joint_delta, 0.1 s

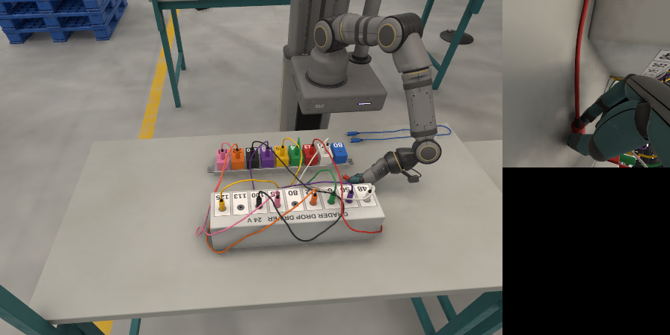R joints -24 62 -4 82 132 -76 -92, 453 3 10, -55 -45 -70, 61 -79 3, 2, tips 12 30 104, 13 52 106, 5 37 62. Torso joints 582. Base. Camera 1086 -338 748, -69 4 -72, 7 100 -1

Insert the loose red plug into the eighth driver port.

R502504502500503505499498t503515494i504479492m500500497 B500500500
